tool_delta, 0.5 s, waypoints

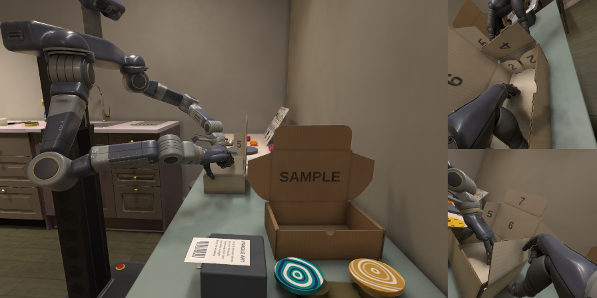R -7 252 847, 33 81 49, 77 -53 35, 49, tips 15 3 124, 15 91 125, 6 44 74, -10 40 66, -21 39 60. L -7 348 1014, 1 100 -1, -47 1 88, 96, tips 15 20 118, 21 -111 120, 4 -116 119, -12 -116 116, -28 -113 96. Base. Camera 357, 0 21 98, 100 1 0

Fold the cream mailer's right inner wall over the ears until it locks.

R514505522501505480500t499500500i500500500m500500500r500500500l500500500 L501502510499501500500t500491503i500502501m499503502r500500500 B500500500
